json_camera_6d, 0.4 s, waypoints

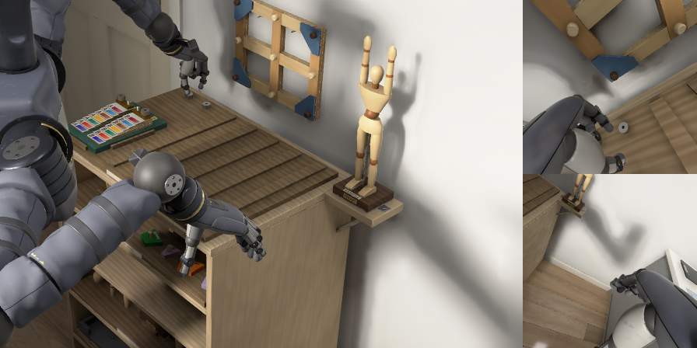R -71 136 1394, -3 85 53, 84 -26 48, 96, tips 15 -12 123, 21 106 124, 4 106 125, -13 107 122, -28 104 102. L -177 -228 2290, -3 85 52, -66 37 -65, 20, tips 15 -23 124, 15 -71 125, 6 -44 74, -10 -41 66, -21 -39 59. Base. Camera 1109, 4 -85 -53
{"right": {"position": [-0.071, 0.136, 1.394], "rotation": [-0.546, -0.456, 0.702, 0.837, -0.264, 0.480], "gripper": 0.096, "thumb": [0.015, -0.012, 0.123], "index": [0.021, 0.106, 0.124], "middle": [0.004, 0.106, 0.125], "ring": [-0.013, 0.107, 0.122], "little": [-0.028, 0.104, 0.102]}, "left": {"position": [-0.177, -0.228, 2.290], "rotation": [0.749, 0.368, -0.552, -0.662, 0.374, -0.650], "gripper": 0.020, "thumb": [0.015, -0.023, 0.124], "index": [0.015, -0.071, 0.125], "middle": [0.006, -0.044, 0.074], "ring": [-0.010, -0.041, 0.066], "little": [-0.021, -0.039, 0.059]}, "base": [0.000, 0.000, 0.000]}

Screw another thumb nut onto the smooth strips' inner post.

{"right": {"position": [-0.071, 0.136, 1.395], "rotation": [-0.546, -0.457, 0.702, 0.837, -0.263, 0.480], "gripper": 0.096, "thumb": [0.015, -0.012, 0.123], "index": [0.021, 0.106, 0.124], "middle": [0.004, 0.106, 0.125], "ring": [-0.013, 0.107, 0.122], "little": [-0.028, 0.104, 0.102]}, "left": {"position": [-0.151, -0.221, 2.325], "rotation": [0.978, 0.139, -0.157, -0.207, 0.511, -0.834], "gripper": 0.020, "thumb": [0.015, -0.022, 0.124], "index": [0.015, -0.071, 0.125], "middle": [0.006, -0.044, 0.073], "ring": [-0.010, -0.041, 0.065], "little": [-0.021, -0.039, 0.059]}, "base": [0.000, 0.000, 0.000]}
